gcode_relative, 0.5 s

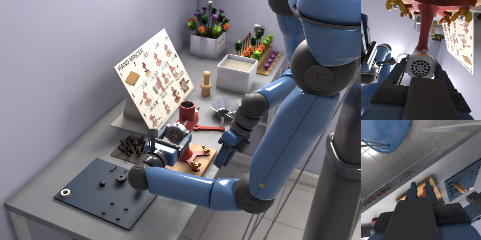R 228 -102 79, 37 10 -92, 58 75 31, 23. L 374 -129 158, -35 -94 0, 94 -35 4, 73. Base. Camera 288 900 901, 6 -83 -55, -100 -8 1

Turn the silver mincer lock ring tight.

T2 G91 G1 X-0.5 Y-1.3 Z0.1 A-23.8 B-47.4 C10.1 S63.6
